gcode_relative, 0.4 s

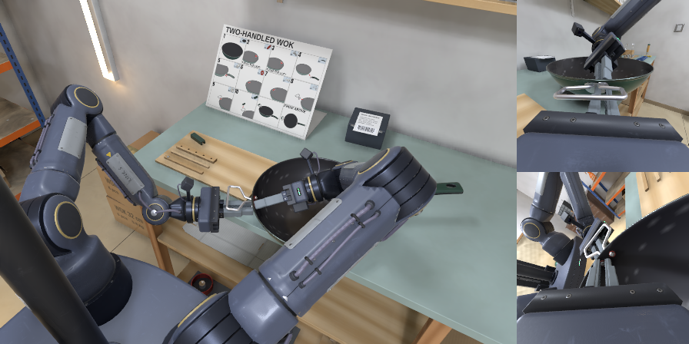R 434 -43 84, -52 78 -35, 70 15 -70, 8. L 418 -18 67, 54 -84 -2, -84 -54 -7, 7. Base. Camera -97 -351 746, 64 38 -67, 51 -86 0

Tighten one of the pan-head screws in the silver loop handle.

T1 G91 G1 X0.0 Y0.0 Z0.0 A0.0 B0.0 C0.0 S0.1
T2 G91 G1 X0.3 Y0.1 Z0.0 A2.6 B-3.8 C1.7 S4.9
